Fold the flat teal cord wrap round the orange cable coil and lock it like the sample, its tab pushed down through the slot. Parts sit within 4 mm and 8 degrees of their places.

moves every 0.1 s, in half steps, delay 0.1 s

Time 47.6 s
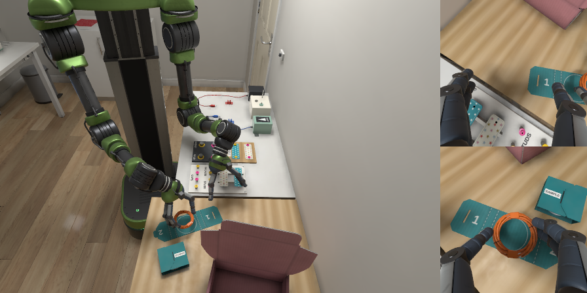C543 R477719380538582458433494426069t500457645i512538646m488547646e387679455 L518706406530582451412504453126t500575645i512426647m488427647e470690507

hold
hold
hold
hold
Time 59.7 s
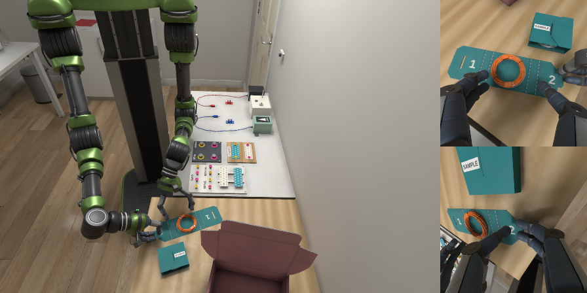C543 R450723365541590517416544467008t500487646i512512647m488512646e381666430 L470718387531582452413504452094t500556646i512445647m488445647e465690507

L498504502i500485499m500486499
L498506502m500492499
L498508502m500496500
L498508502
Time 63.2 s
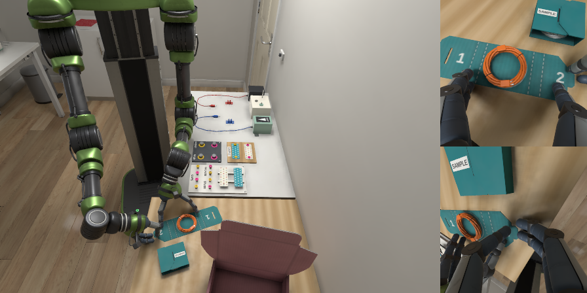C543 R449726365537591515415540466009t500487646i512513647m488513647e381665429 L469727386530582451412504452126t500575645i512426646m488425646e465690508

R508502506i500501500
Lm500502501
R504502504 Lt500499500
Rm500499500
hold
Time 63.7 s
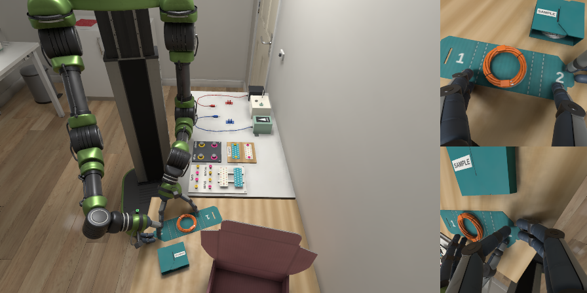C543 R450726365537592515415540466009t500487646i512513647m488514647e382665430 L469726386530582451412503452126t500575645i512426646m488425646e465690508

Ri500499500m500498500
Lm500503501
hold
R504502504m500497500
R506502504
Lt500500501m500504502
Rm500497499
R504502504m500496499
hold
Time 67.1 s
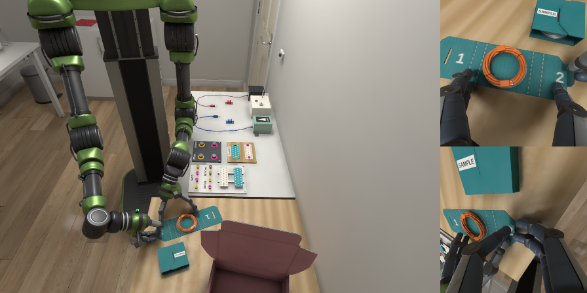C543 R450725366539591516416542467004t500487646i512512647m488504644e382666430 L470726386530582451412504452126t500575645i512426646m488426646e465690508

Rm500503502
Rm500504502 Lm500505502
Rm500505502
Rm500506502
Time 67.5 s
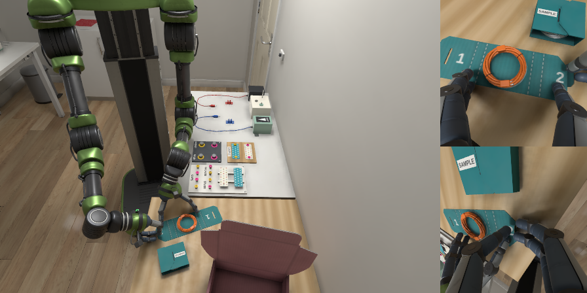C543 R450725366539591516416542467006t500487646i512512647m488507645e382666430 L470726386530582451412504452126t500575645i512426646m488426646e465690508

Rm500506502
Lt500499501
Rm500503501
hold
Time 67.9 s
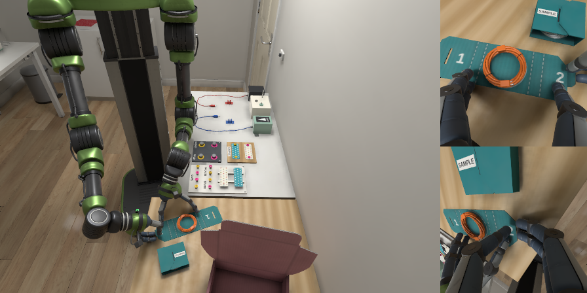C543 R450725366539591516416542467008t500487646i512512647m488513647e382666430 L470726386530582451412504452126t500575645i512426646m488426646e465690508

hold
hold
hold
hold
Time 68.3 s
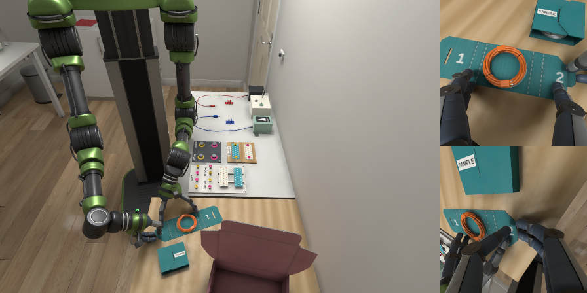C543 R450725366539591516416542467009t500487646i512512647m488514647e382666430 L470726386530582451412504452126t500575646i512426646m488426646e465690508

R500494500502500494500m500499500
R498490500504498488500
R498490500506498484500 Lm500505502
R500490500506500484500
R504492502506500486500 Lm500505503
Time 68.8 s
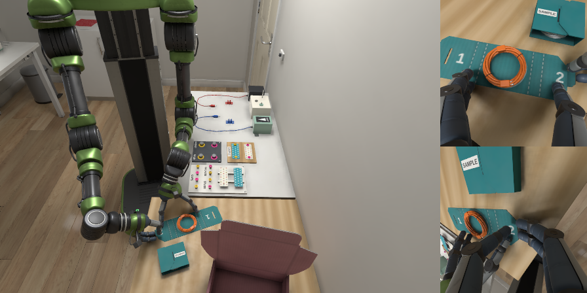C543 R450723366544588518419548467009t500487646i512512647m488513647e381665429 L469726386530582451412504452126t500575646i512426646m488426646e465690508

R506492504504500488500
R510496506502500494500m500499499
R514500508498500502500m500498499
R518506508496500508500
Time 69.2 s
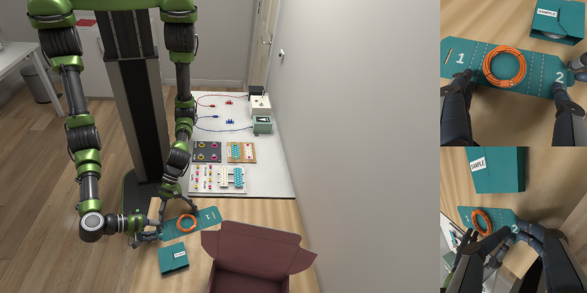C543 R451723366549585520421553468009t500487646i512512647m488513647e381665428 L469726386530582451412504452126t500575646i512426646m488426648e465690508

R518510508496500510500 Lt500499500m500505501
R514516506496500510500
R510516506
R506512504498500504500
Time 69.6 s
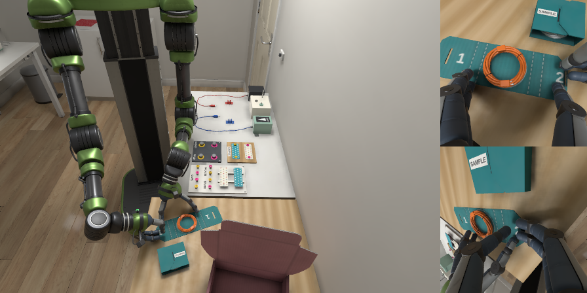C543 R454724367545588518419548467008t500487646i512512647m488511646e383665429 L469726386530582451412504452126t500575645i512426646m488426647e465690508

L498506502
L498498502
L500488502
R496494500i500501500m500501501 L500474502t500499501m500505501
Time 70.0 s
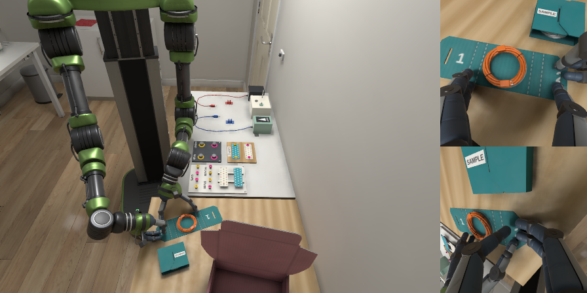C543 R454725367544588518418547467007t500487646i512511647m488511646e383665429 L469726386530582451412504452126t500575645i512426646m488427647e465690508

R488486498500500502500m500502501 L500460502t500495500i500505500m500505500
R480484494498500504500 L500454502t500488500i500512500m500509499
R474486492498500506500 L498454502i500512500m500509499
R478492496498500506500 L498466502t500489500i500511500m500509499
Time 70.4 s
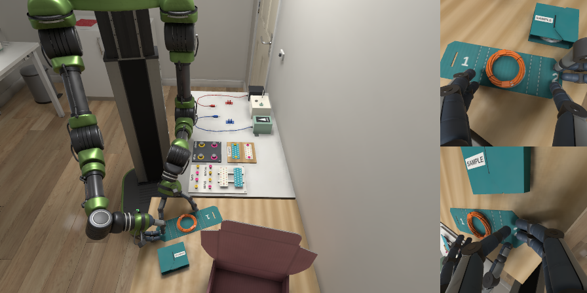C543 R453724366542589517418546467008t500487646i512512647m488512647e382665430 L470721386530582451412504452114t500566646i512435647m488437648e465690507

Lt500489500i500511500m500509499
Lt500489500i500511500m500510500
Lt500490500i500510500m500509500
Lt500488500i500509500m500510500
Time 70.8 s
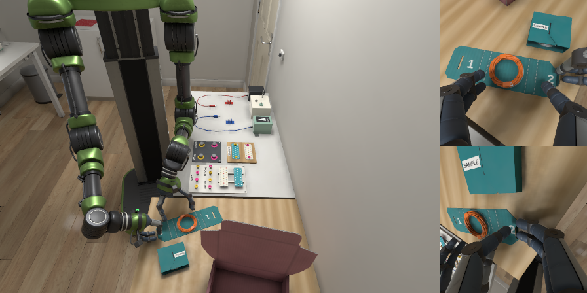C543 R451723366541590517417544466008t500487646i512512647m488512647e381666430 L469718386530582452412504452088t500553646i512448647m488448647e465690506

Lt500499500i500502500m500502500
Lt500493500i500506500m500506500
L502498502t500497500i500504500m500504500
L506498502500500502500t500489500i500512500m500511500
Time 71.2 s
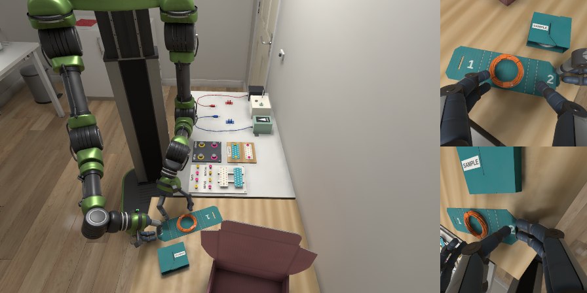C543 R451723366540590517417544466008t500487646i512512647m488512647e381666430 L469718386530582451412504452074t500546646i512455647m488455647e465690506

L514498502502500504500t500489500i500512500m500512500
L526496504504502506500t500488500i500512500m500512500
L538494506506504508500t500488500i500512500m500512500
L552492506508504510500t500487500i500512500m500513500
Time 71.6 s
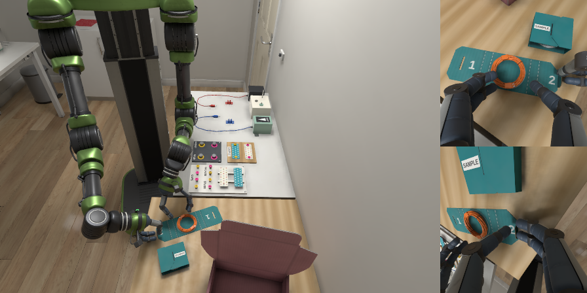C543 R451723366540590517417544466008t500487646i512512647m488512647e381666430 L472717387528583452412503453048t500533646i512468647m488468647e466689506

L562492508510506514500t500487500i500513500m500513500
L566494508512506518500t500486500i500513500m500513500
L564494508514508520500t500495498i500503499m500503499
L556494506514508522500t500485494i500511496m500512496
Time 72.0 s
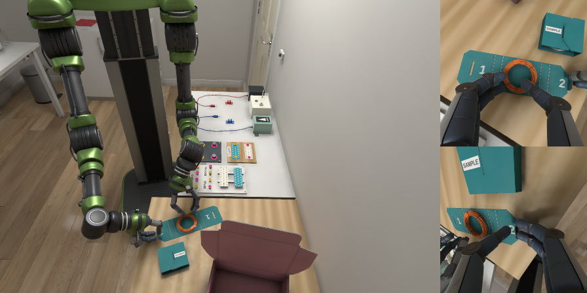C543 R451723366540590517417544466008t500487646i512512647m488512647e381666430 L481717388520588456410498456018t500517646i512482647m488483647e468689501

L548494506514508522500t500498499i500503499m500503499
L538496506514508522500t500488496i500510497m500509497
L530496506514506522500t500482491i500515494m500515494
L524498506514506524500t500503501i500498501m500498501
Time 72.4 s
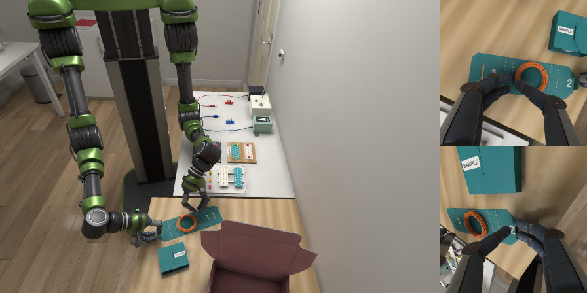C543 R451723366540590517417544466008t500487646i512512647m488512647e381666430 L489716389507593463409490459000t500507642i512490644m488490644e472688495

L522498504512506524500t500498500i500503500m500503500
L522500504512508524500t500511506i500494504m500494504
L522502502512508524500t500507504
L524504504512508524500i500496502m500496502
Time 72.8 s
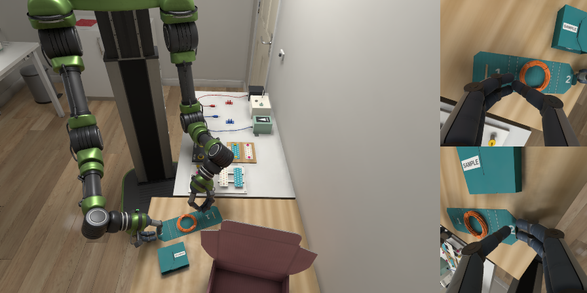C543 R451723366540590517417544466008t500487646i512512647m488512647e381666430 L492716389493595469410481462000t500508644i512491645m488491645e477686489

L528504504512508524500t500503501
R500498502498500504500 L538504504512506524500
R500498502496500510500 L548506504512506524500
R502500504492500518500 L558508504512506522500
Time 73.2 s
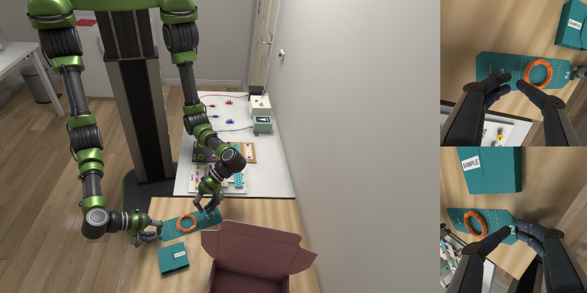C543 R451723366540590516416543466008t500487646i512512647m488512647e382666430 L497717390479595476411471464008t500513646i512488646m488488647e483683483

R504500506490500524500 L566508506510508520500
R504502506488500530500 L568506506508506518500
R504500506486500534500 L564506508506506516500
R504500508484500538500 L550510506506504512500
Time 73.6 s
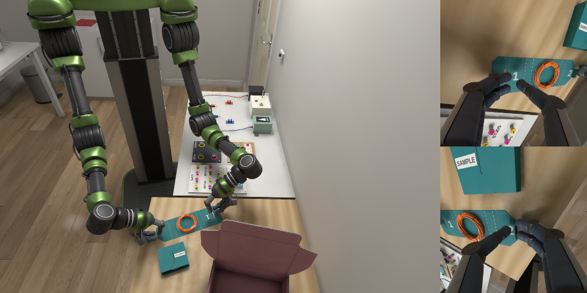C543 R451724366527596511411529464008t500487646i512512647m488512647e384667432 L507719391467593482414463465008t500513646i512488646m488488647e492678477

R502502508484500538500 L536514504
R502502508484500536500 L520518504
R502502506486500534500 L510520502
R502500504488500528500 L502522502500500500500
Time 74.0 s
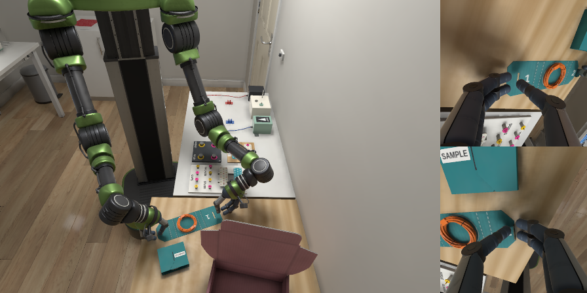C543 R451725367507600503408507463008t500487646i512512647m488512647e389667434 L513721391463591485415460466008t500513646i512488646m488488647e496676475

R502500504492500520500 L500524500
R500504504496500512500 L498524500
R498508504498500506500 L498520502
R498510502 L496512502
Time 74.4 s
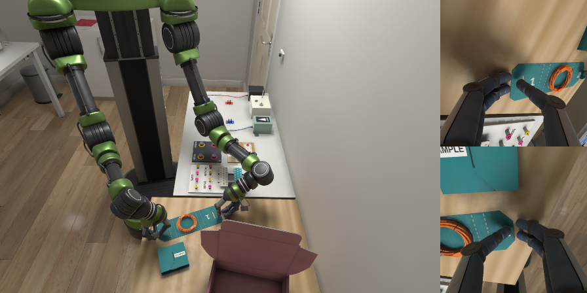C543 R452725367496600499407495463008t500487646i512512647m488512647e391666435 L513726391462591485415459466008t500513646i512488646m488488647e496675474

R498510502 L498506502
hold
Lm500498501
Li500498501
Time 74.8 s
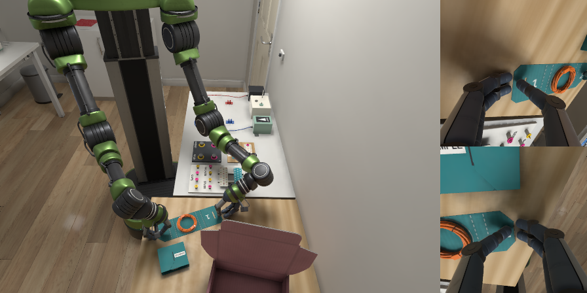C543 R452726367495600498407495462007t500488645i512512647m488512647e392666435 L513726391463591484415460466006t500513646i512490646m488490646e496675474

R496506500t500498501 Lm500497502
Li500497502m500496502
Rt500497501 Li500496502
Lm500495502
Rt500497502 L492502500
Rt500497502 L488502500i500495502m500494502
L482502500
L480502498
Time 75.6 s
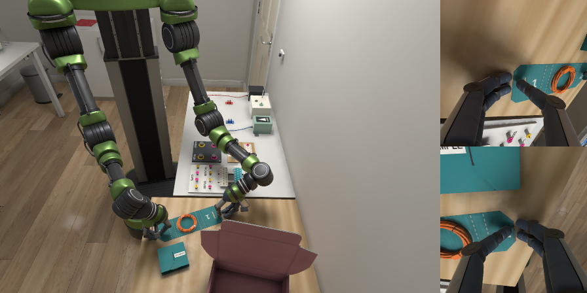C543 R452726367495600498407495462007t500488645i512512647m488512647e392665435 L513726391463592484415460466008t500513646i512488646m488488646e496675474

Rt500496502 L478504496
L480504496
hold
Rt500496502 L490502498
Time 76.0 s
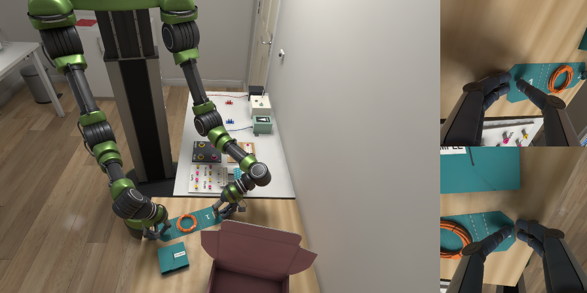C543 R452726367495600498407495462007t500488645i512512647m488512647e392665435 L511726391463592484415460466009t500513646i512487647m488487647e495676474

Rt500495502 L492498500
L492494500
L494486500500500504500i500500501m500499501
L494482500i500501500m500501500
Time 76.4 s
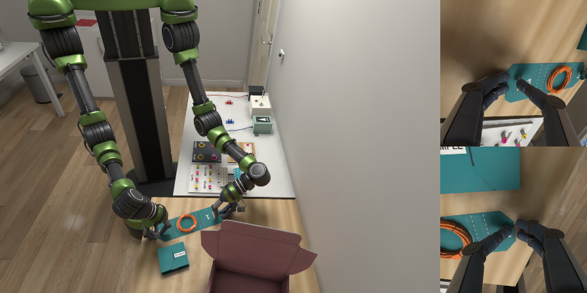C543 R452726367495600498407495462007t500488645i512512647m488512647e392665435 L510725390463592485415460466012t500513646i512484648m488484648e494676475

L496482500498500504500i500503499
Rt500494502 Li500505499m500504499
Li500505498m500505498
Li500506498m500505498
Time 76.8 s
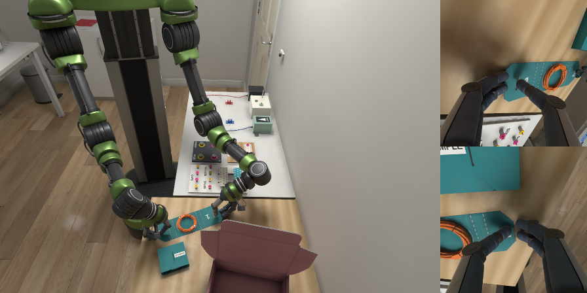C543 R452726367495600498407495462007t500488645i512512647m488512647e392665435 L510723390461591484416458466012t500513646i512484648m488484648e495676475

Li500507497m500506498
Lm500506498
Rt500493502 Li500507497m500506498
Li500507497m500506498
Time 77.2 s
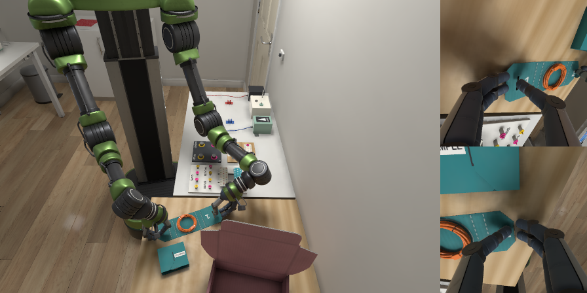C543 R452726367495600498407495462007t500488645i512512647m488512647e392665435 L510723390461591484416458466011t500513646i512485647m488486647e495676475

Lm500506498
Li500507498m500506498
L492490500498500504500i500507498m500506498
Rt500492503 L490476498496500510500i500507498m500506498
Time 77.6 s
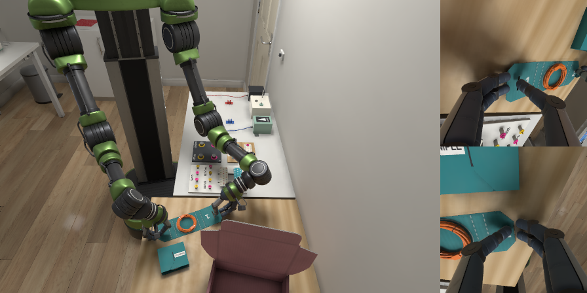C543 R452726367495600498407495462007t500488645i512512647m488512647e392665435 L510723390461591484416458466009t500513646i512487647m488487647e495676475

L484462496494500516500i500507498m500506498
L478452494492500520500
Rt500491503 L468450490492500522500i500507498m500506498
L460450486492500520500
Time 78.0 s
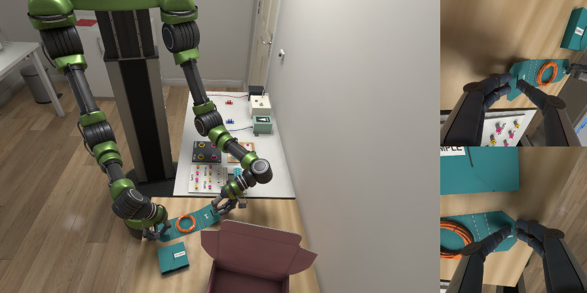C543 R452726367495600498407495463009t500486646i512512647m488512647e392665435 L508717390454587481419451467005t500513646i512491646m488491645e495676475

L454456484492500518500i500498501m500498501
L448464480494500516500i500495502m500496502
Rt500494502 L442476480494500516500
L436486476494500516500m500497501
